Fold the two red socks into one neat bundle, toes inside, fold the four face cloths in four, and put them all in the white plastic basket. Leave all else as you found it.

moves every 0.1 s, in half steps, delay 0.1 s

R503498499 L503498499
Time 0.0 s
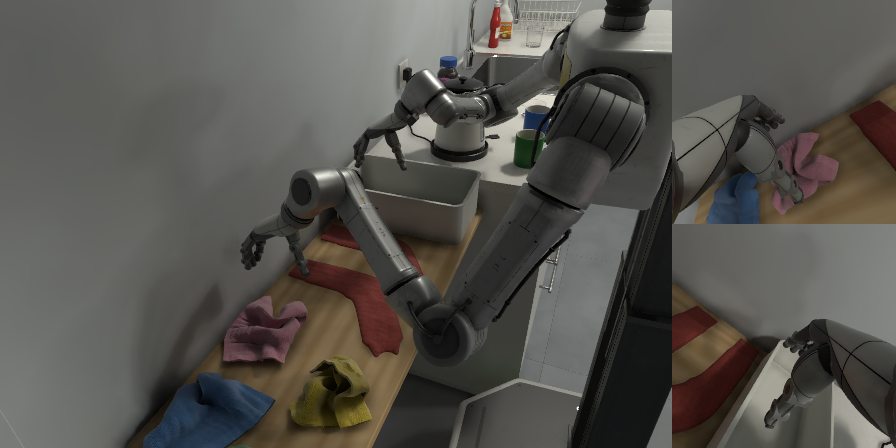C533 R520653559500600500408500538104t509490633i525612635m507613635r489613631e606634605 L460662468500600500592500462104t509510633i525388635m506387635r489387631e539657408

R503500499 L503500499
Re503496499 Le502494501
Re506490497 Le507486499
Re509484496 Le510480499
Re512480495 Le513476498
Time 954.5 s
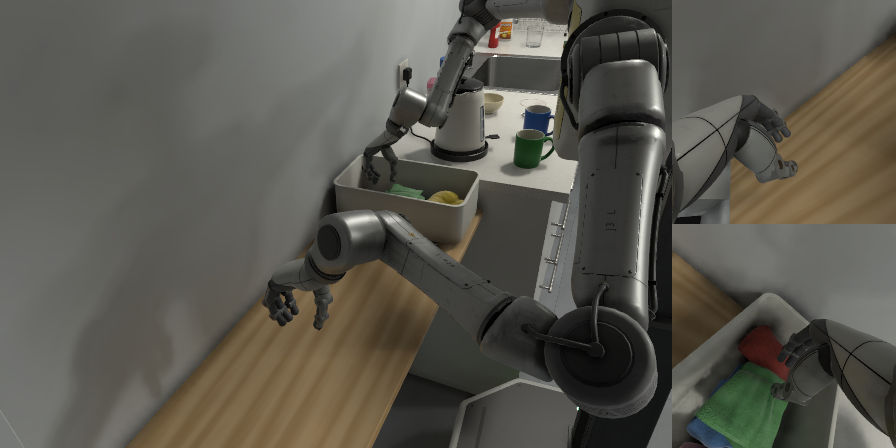C533 R523677583519598495409519537035t514525634i525576635m507577635r489578632e594570621 L477653417500600500586500450040t514477634i525422636m507421635r489421631e564609346

R496514498501500494500
R498516499501500494500
R498516499501500494500e475502487
R498516499501498494500
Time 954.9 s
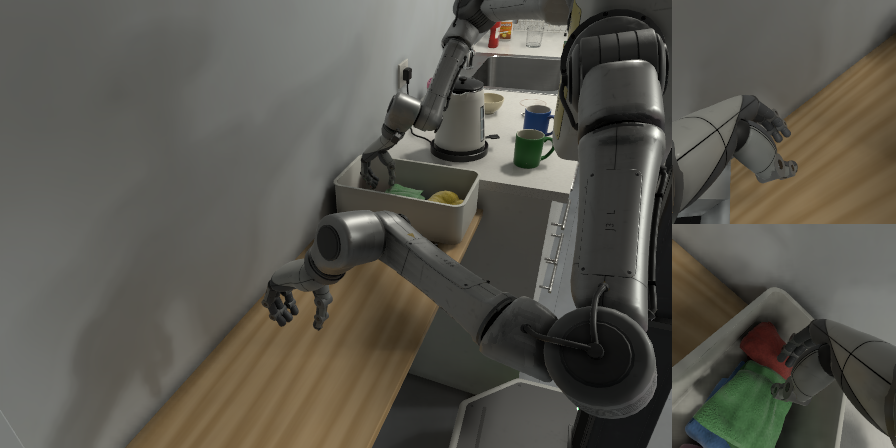C533 R522680583524597496410523537035t514525634i525576635m507577635r489578632e589571619 L477653417500600500586500450040t514477634i525422636m507421635r489421631e565609346

R498516499500498496500
R500518500500500496500
R502516501498500495500
R502516501498500495500
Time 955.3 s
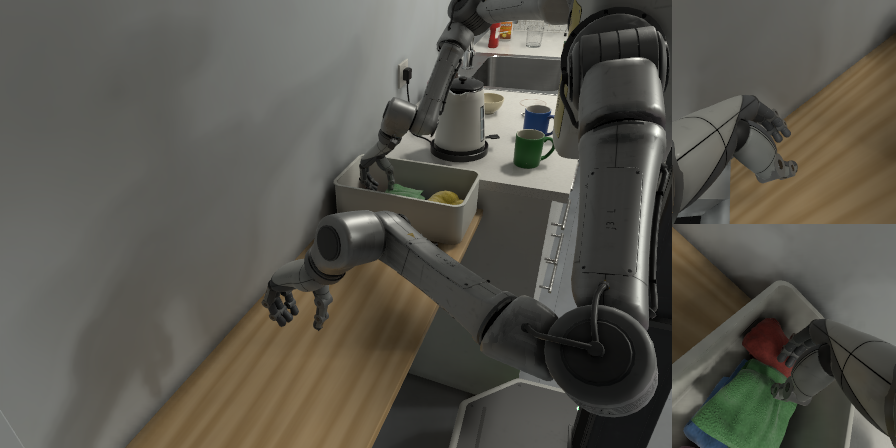C533 R521684583528596496411527537036t514525634i525576635m507577635r489578632e586572617 L477653417500600501586500450040t514477634i525422636m507421635r489421631e565609346

R503516499498500495500
R502516501498500495500
R502516501498500495500
R502516501498500495500
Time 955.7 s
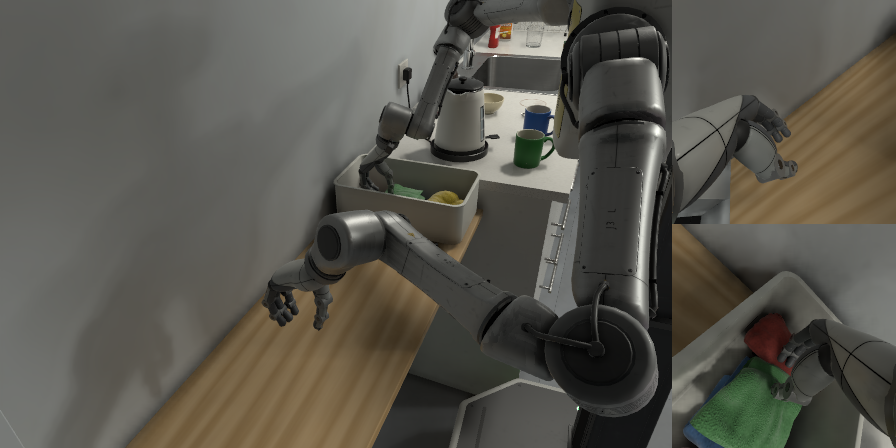C533 R522688583532595495412531536036t514525634i525576635m507577635r489578632e584574615 L477653417500600500586500450040t514477634i525422636m507421635r489421631e565609346

R500516500497500496500
R500514500497500496500
R501510503
R501506503499500497500
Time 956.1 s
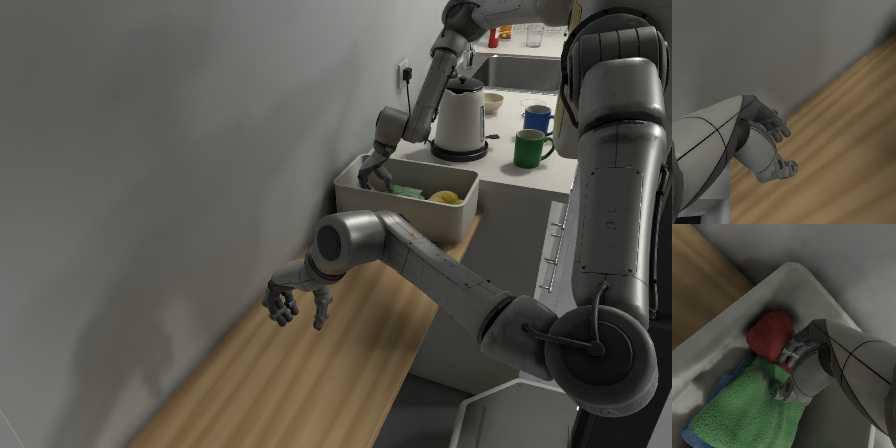C533 R521691583535593493413535535036t514525634i525576635m507577635r489578632e582575614 L477653417500600500586500450040t514477634i525422636m507421635r489421631e565609346

hold
hold
R503500499
Ri500501501
hold
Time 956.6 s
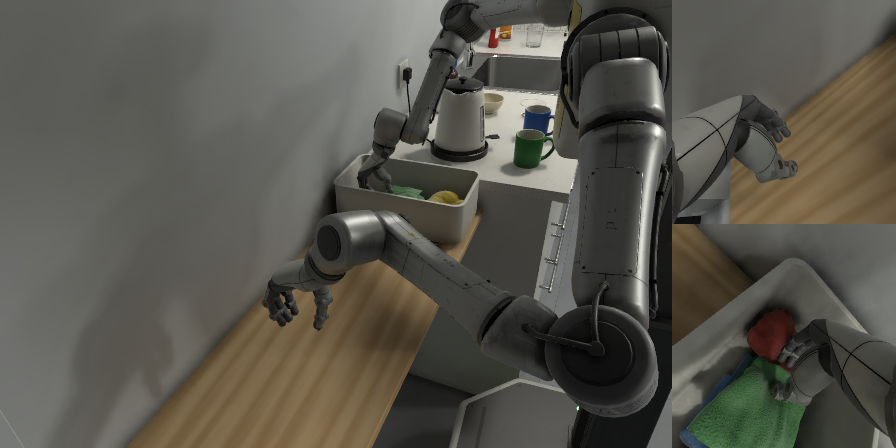C533 R521692583536593493414536535036t514524634i525576635m507577635r489578632e582575613 L477653417500600500586500450040t514477634i525422636m507421635r489421631e565609346

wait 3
R503500499
Rt500501499
Ri501500499
hold
Rt500501500
hold
Rm500499500r500498500
R502502501t500500501i499501500m500500501r500497500
R502502501500502500500t500505499i499498500m500499500r500495500
R500502500498502499500t500501500i500500501m500499500r500498500
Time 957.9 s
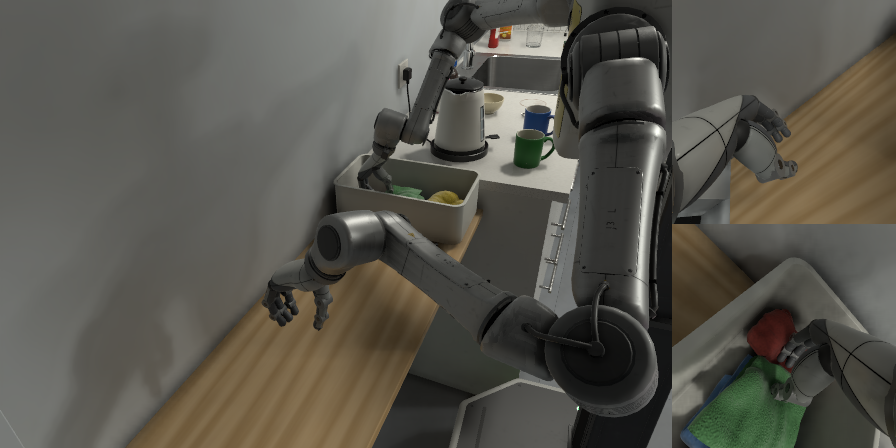C533 R521692583536593493414536535036t514524634i525576635m507576635r489575632e582576613 L477653417500600501586500450040t514477634i525422636m507421635r489421631e565609346

R499502502497500496500t501504500i500497501m500496500r500496500e488496493
Rt500503500i500496500m500495500e482490492
R499500502499500497500t501504500i500494500m500495500r500495500
R499500502498500495500t501504500i500494500m500495500
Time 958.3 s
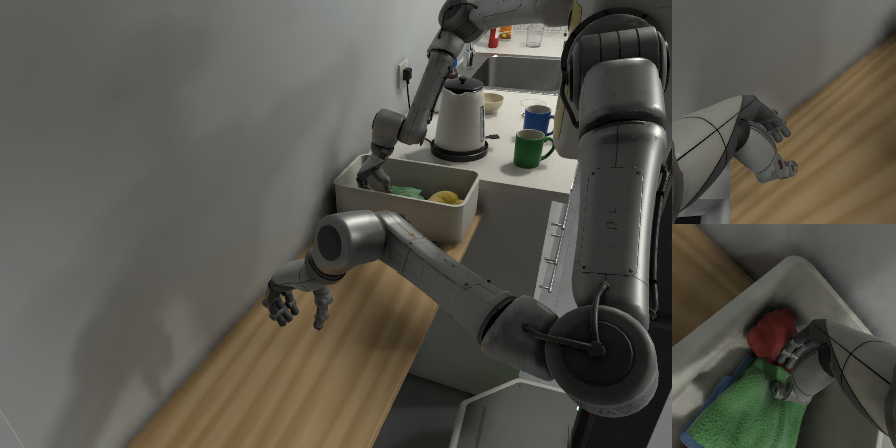C533 R521692583538592492414538535028t515528634i525572635m507572635r489571632e579574612 L477653417500600500586500450040t514477634i525422636m507421635r489421631e565609346

R498500504t501504500m500495500r500496500
R498500504499500497500t501504500i500495500m500495500r500496500
R499500502t501504500i500495500m500495500r500495500
R500498500t501504500i500495500m500496500
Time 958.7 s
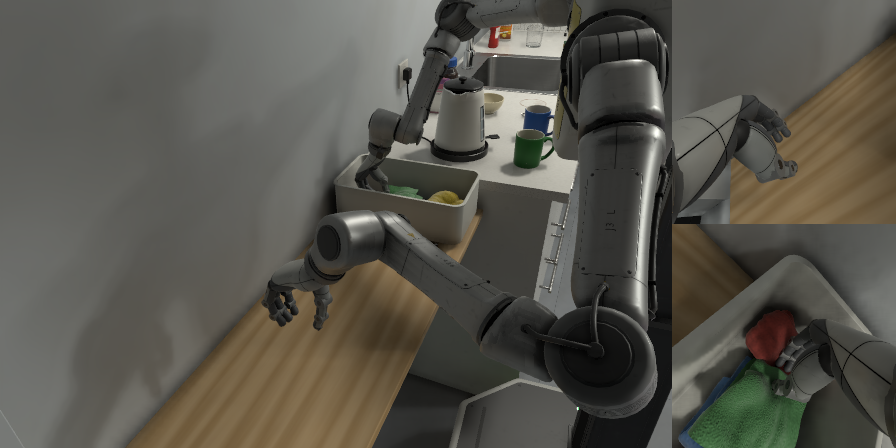C533 R520693584540591491416541535018t515532634i525566636m507566635r489566632e577573611 L477653417500600500586500450040t514477634i525422636m507421635r489421631e565609346

R500498500t501504500i500495500m500495500r500496500
R500498500t501504500i500494500m500495500r500494500
Rt501505500i500494500m500495500
R502496501t501505500i500494500m500495500r500494500
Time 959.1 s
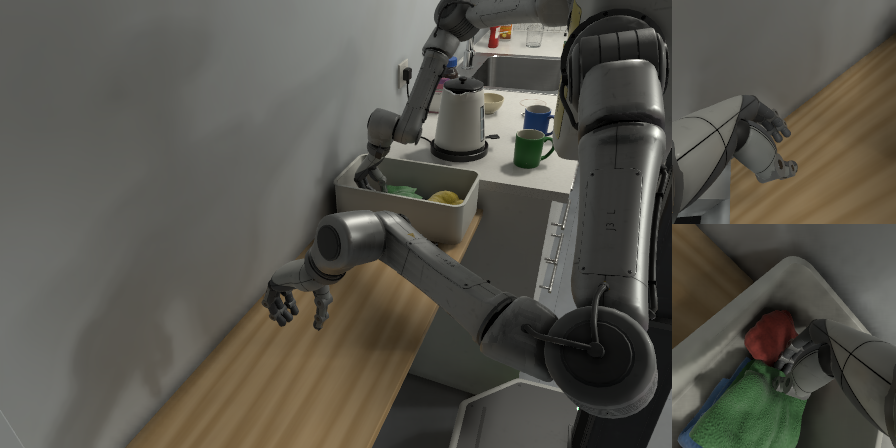C533 R520692584540591491416541535008t516536634i525559636m507560635r489560632e577573611 L477653417500600500586500450040t514477634i525422636m507421635r489421631e565609346

Rt501505500i500494499m500495500r500494500
R502496501t501505500i500494499m500494500r500494500
Rt501507499m500493499
Rt501509498i499495498m499496498
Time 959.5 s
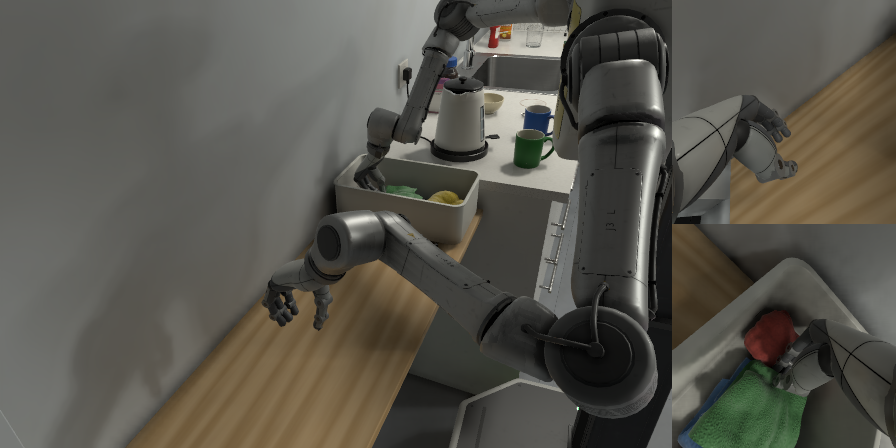C533 R519692584540591491416541535002t516537635i526555636m507556637r489553632e577573611 L477653417500600501586500450040t514477634i525422636m507421635r489421631e565609346

Rt502518494i497490496m499494496
Rt503526491i496487495m499492495
Rt503526491i496487495
Rt503526491
Rt503525491m499491496
Rt503525491
Rt503525491
R504498500t503525491
